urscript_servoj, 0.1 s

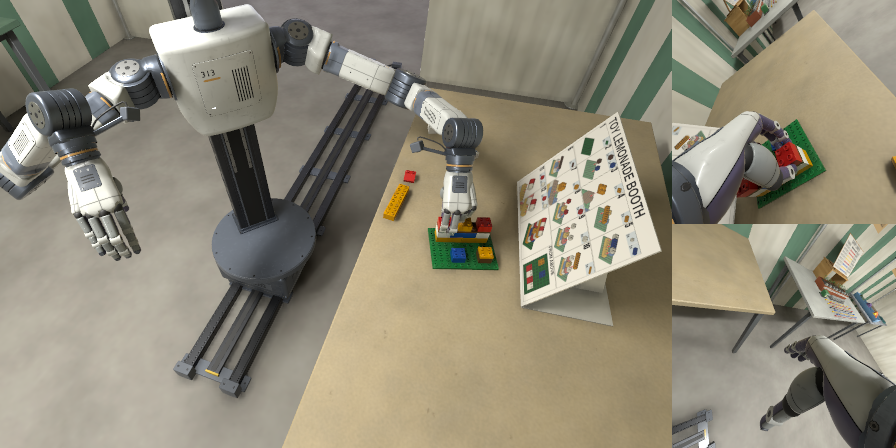R joints 76 59 -41 109 -112 100 -142, 537 -315 274, 0 0 -100, 100 0 0, 96, tips 15 -12 123, 21 106 124, 4 106 125, -13 107 122, -28 104 102. L joints 60 48 -45 72 76 -68 -18, 675 349 67, 0 -1 -100, -86 50 -1, 26, tips 15 -25 124, 23 -65 125, 6 -65 125, -11 -42 56, -22 -42 51. Torso joints 581. Base. Camera 1154 -161 838, -60 26 -76, 44 90 -3
servoj([1.3248, 1.0241, -0.7075, 1.9094, -1.9521, 1.7484, -2.4835]) # right
rq_move(0) # right
set_thumb([0.015, -0.012, 0.123]) # right
set_index([0.021, 0.106, 0.124]) # right
set_middle([0.004, 0.106, 0.125]) # right
set_ring([-0.013, 0.107, 0.122]) # right
set_little([-0.028, 0.104, 0.102]) # right
servoj([1.0458, 0.8353, -0.7804, 1.2488, 1.3178, -1.1818, -0.3225]) # left
rq_move(187) # left
set_thumb([0.015, -0.025, 0.124]) # left
set_index([0.023, -0.065, 0.125]) # left
set_middle([0.006, -0.065, 0.125]) # left
set_ring([-0.011, -0.042, 0.056]) # left
set_little([-0.022, -0.042, 0.051]) # left
set_torso([0.581])
set_base([0.000, 0.000, 0.0000])

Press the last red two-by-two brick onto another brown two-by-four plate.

servoj([1.3279, 1.0177, -0.7108, 1.9025, -1.9554, 1.7504, -2.4855]) # right
servoj([1.0438, 0.8283, -0.7832, 1.2346, 1.3185, -1.1812, -0.3292]) # left
rq_move(226) # left
set_thumb([0.015, -0.040, 0.120]) # left
set_index([0.022, -0.057, 0.123]) # left
set_middle([0.006, -0.058, 0.122]) # left
set_base([0.000, 0.000, -0.0002])
